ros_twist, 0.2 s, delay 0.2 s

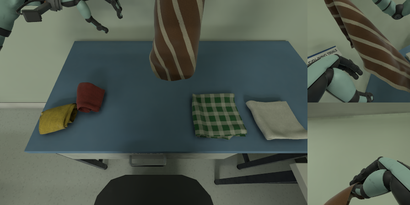R 548 -69 1421, 58 69 -42, 27 32 91, 0, tips 11 34 104, 18 41 105, 5 41 105. L 546 113 1087, 3 -55 -83, -41 75 -51, 40, tips 13 -13 104, 18 -65 105, 4 -66 105. Base. Head 0 48. Camera 167 0 1297, 52 0 -86, 0 -100 0

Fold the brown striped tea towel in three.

right_twist: {linear: {x: 0.000, y: 0.000, z: 0.000}, angular: {x: 0.00, y: 0.00, z: 0.00}}
right_gripper: {position: 0.000}
right_thumb: {thumb_x: 0.000, thumb_y: 0.000, thumb_z: 0.000}
right_index: {index_x: 0.000, index_y: 0.000, index_z: 0.000}
right_middle: {middle_x: 0.000, middle_y: 0.000, middle_z: 0.000}
left_twist: {linear: {x: 0.002, y: -0.007, z: 0.007}, angular: {x: -0.03, y: 0.02, z: 0.01}}
left_gripper: {position: 0.041}
left_thumb: {thumb_x: 0.000, thumb_y: 0.000, thumb_z: 0.000}
left_index: {index_x: 0.000, index_y: 0.000, index_z: 0.000}
left_middle: {middle_x: 0.000, middle_y: 0.000, middle_z: 0.000}
cmd_vel: {linear: {x: 0.000, y: 0.000}, angular: {z: 0.00}}
head: {pan: 0.00, tilt: 0.00}
